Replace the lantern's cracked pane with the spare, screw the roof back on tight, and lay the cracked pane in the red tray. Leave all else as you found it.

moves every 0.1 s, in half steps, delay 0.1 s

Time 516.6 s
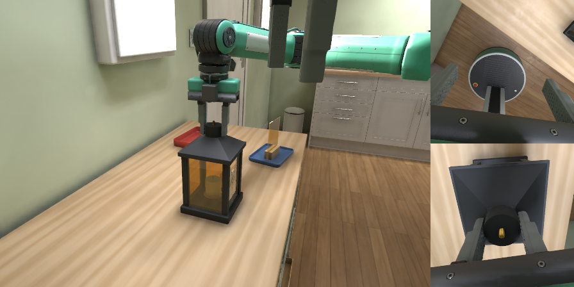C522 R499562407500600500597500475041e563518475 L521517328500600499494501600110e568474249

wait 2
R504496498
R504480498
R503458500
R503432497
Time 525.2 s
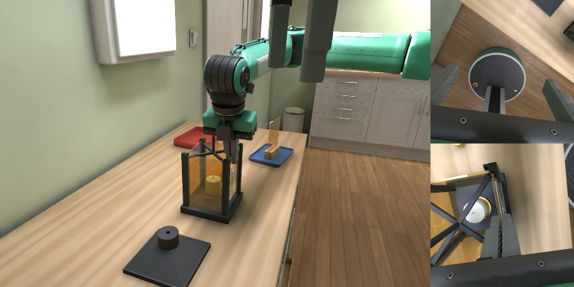C522 R510577401509597524593500464002e556515465 L521517328500600499494501600110e568474249

R501446498
R503422500
R503408500
R501404498e504438493
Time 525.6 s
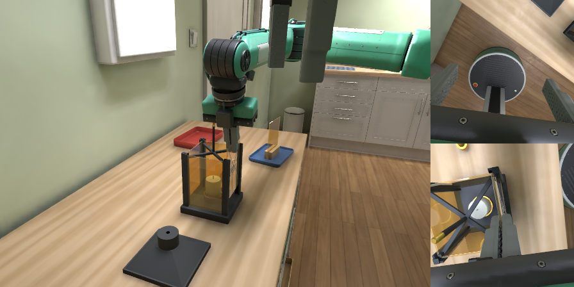C522 R510568401509597524593500464002e557510466 L521517328500600499494501600110e568474249

R501406498e506418487
R501404498e510414485
R503404503e515418486
R501402508500496500500e519416485
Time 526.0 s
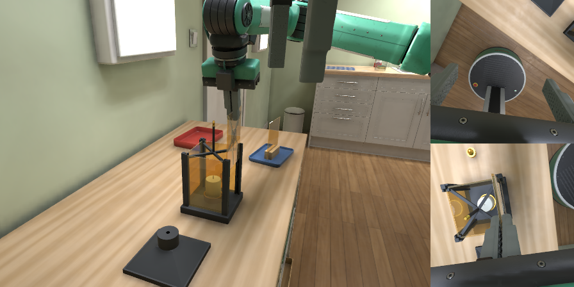C522 R510548401509597524593500464002e559495464 L521517328500600499493501600110e568474249

R496422531498490496500e524434497
R490464569498478490500e524476521
R484502600498468485500e527498536
R481516613497464482500e525506538
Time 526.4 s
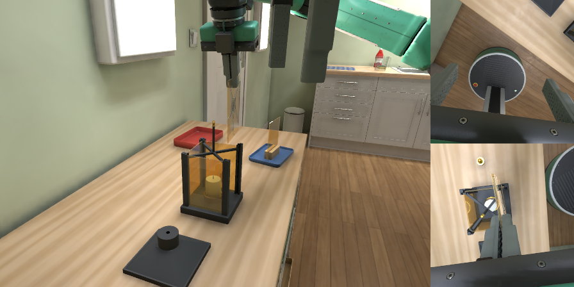C522 R509533408511597524596496472002e564482466 L521517328500600500494500600110e568474249

R480516610497464482500e521514534
R483518607499464483500e515524532
R484524606503466484500e512526526
R484528606505466486500e507524519
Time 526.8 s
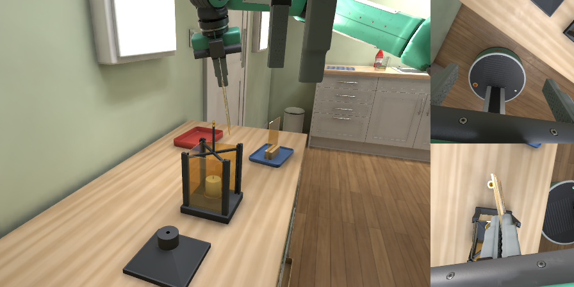C522 R505538432517595525598483498002e570485474 L521517328500600499494501600110e568474249

R483534605506464484500e505522515
R481538603509464484500e499524510
R481542603512464486500e498522509
R483544602512464486500e499522507
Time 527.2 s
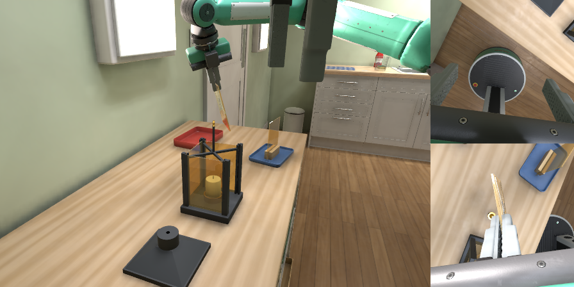C522 R500545455521592533593471521002e572490479 L521517328500600499493501600110e568474249

R483542602512464486500e498522506
R483542602512466486500e495530506
R481542600512466486500
R481542600512464484500
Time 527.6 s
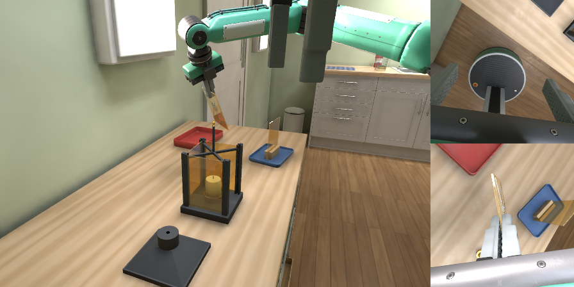C522 R496555477520587546582459541002e573495482 L521517328500600499494501600110e568474249

R481542600510464485500
R478542601512464486500
R478542601512464486500
R480542599512464486500
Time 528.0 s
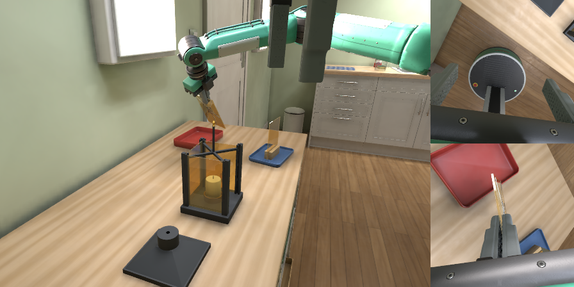C522 R492565499517581557564447556002e573501483 L521517328500600499493501600110e568474249

R481540598512466486500
R481538592511466488500
R481532576509470489500
R487522555507478492500
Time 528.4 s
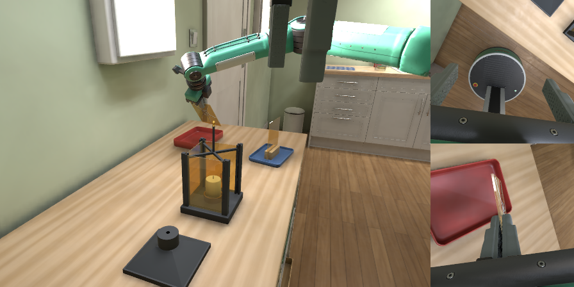C522 R487574520510575566542437565002e572507484 L521517328500600499494501600110e568474249

R491512532505486497500
R496502510503494500500
hold
hold
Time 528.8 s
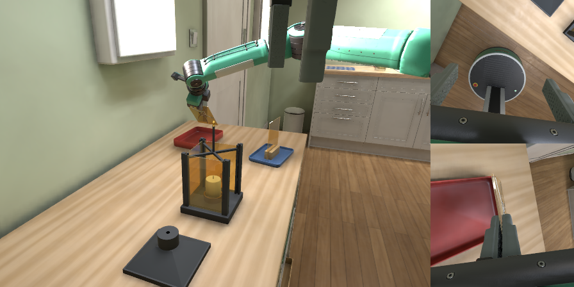C522 R485578529505572569533433567002e572511484 L521517328500600499494501600110e568474249

hold
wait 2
R501496496
hold
hold
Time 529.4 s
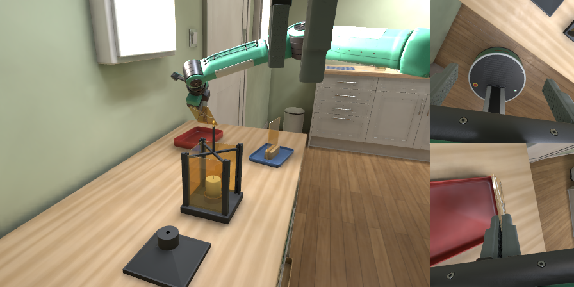C522 R485578529505572569533433567002e571511484 L521517328500600499494501600110e568474249

hold
R510514495
R512532492
R511544494503500500500
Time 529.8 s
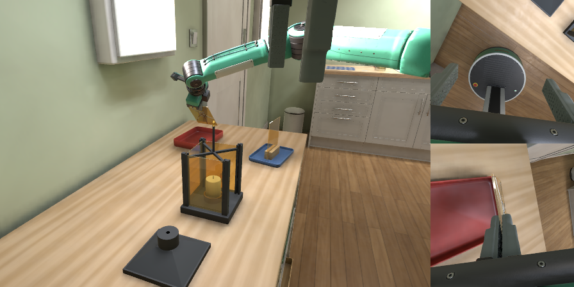C522 R485579528505572569533433567002e571511484 L521517328500600499494501600110e568474249

R507544495
R504536495
R503522497
hold
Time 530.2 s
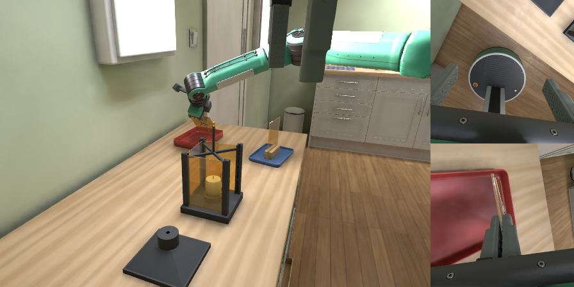C522 R486589527505571570533433566002e571516483 L521517328500600499494501600110e568474249

R504498498
hold
hold
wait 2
R503496500
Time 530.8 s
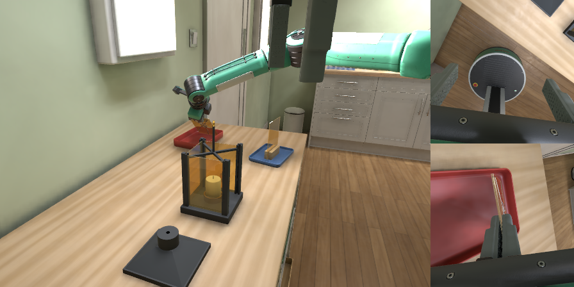C522 R486590527505571570533433566002e570516483 L521517328500600499494501600110e568474249

hold
hold
hold
R504496498500500500538
hold
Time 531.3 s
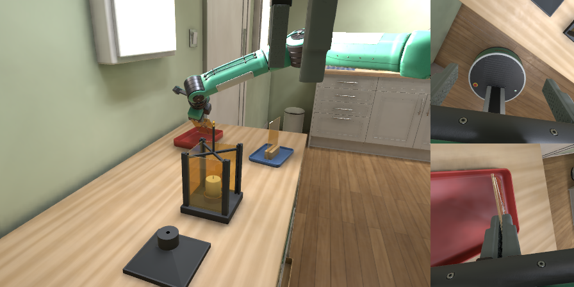C522 R486590528505571570533433566002e570517483 L521517328500600499494501600110e568474249

hold
hold
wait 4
R501504496
R499518492
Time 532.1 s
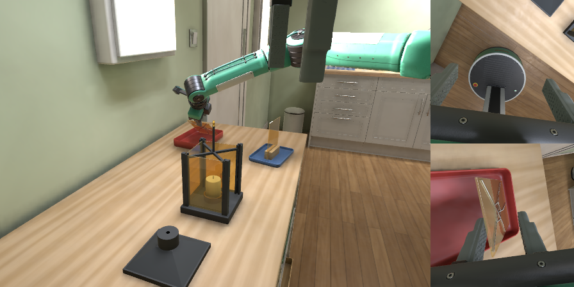C522 R486590528505571570533433566040e570517483 L521517328500600499494501600110e568474249

R498530485
R494538479
R494542479
R495542482
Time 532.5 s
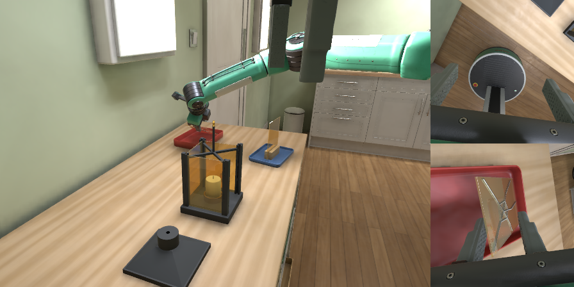C522 R485597525505572570533433566040e568520480 L521517328500600499493501600110e568474249

R495538482
R495532482
R494520479
R493506475
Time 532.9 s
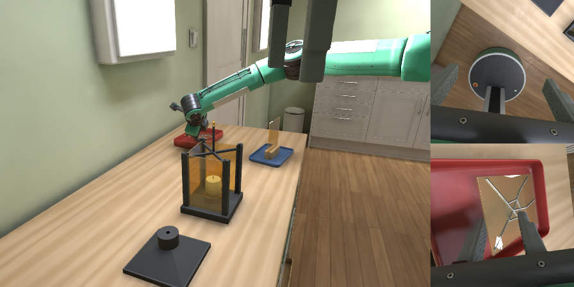C522 R483605522506572570533433566040e565526476 L521517328500600499494501600110e568474249

R491488474e482498479
R490472472
R486456464
R486446456499502502500
